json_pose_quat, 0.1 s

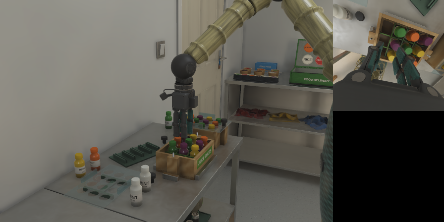R 633 -206 980, 0 0 -100, -14 -99 0, 36. Base. Camera 316 844 1399, 32 -90 -30, -94 -34 -1
{"arm": {"position": [0.633, -0.206, 0.980], "rotation": [0.000, -0.998, 0.068, -0.001], "gripper": 0.036}, "base": [0.000, 0.000, 0.000]}

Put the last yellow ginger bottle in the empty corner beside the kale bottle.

{"arm": {"position": [0.682, -0.183, 0.982], "rotation": [-0.001, -0.998, 0.068, 0.000]}}
